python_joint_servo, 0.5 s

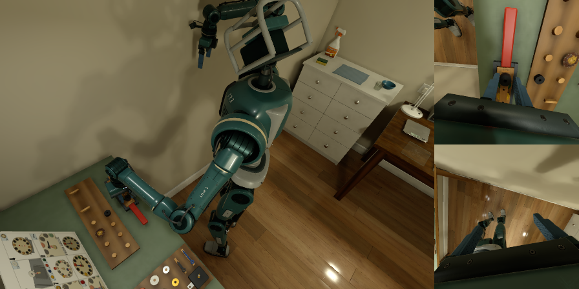R joints -3 133 28 122 133 -81 42, 328 -267 1274, 8 -2 -100, 0 -100 2, 110. L joints 20 40 -16 96 -136 104 160, 440 354 913, 1 1 -100, 60 80 1, 31. Torso joints 508. Base. Camera 31 741 1810, 11 -67 -73, -95 -28 11
right.servo_j([-0.044, 2.315, 0.480, 2.135, 2.326, -1.417, 0.735])
right.gripper.move(0.110)
left.servo_j([0.357, 0.698, -0.285, 1.672, -2.381, 1.808, 2.792])
left.gripper.move(0.031)
torso.move(0.508)
base.move(0.000, 0.000, 0.000)

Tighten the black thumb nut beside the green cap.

right.servo_j([-0.046, 2.317, 0.481, 2.134, 2.327, -1.416, 0.735])
left.servo_j([0.384, 0.776, -0.383, 1.683, -2.296, 1.741, 2.367])
left.gripper.move(0.016)
